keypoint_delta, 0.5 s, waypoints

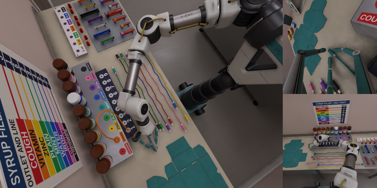R 115 759 -87, 32 72 -61, -34 69 64, 32, tips 0 -23 200, 20 11 199, -19 11 199. Base. Camera 784, 6 96 26, 100 -7 0

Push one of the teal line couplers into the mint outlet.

R501514499501496496498502502i500500500m500501500 B500500500
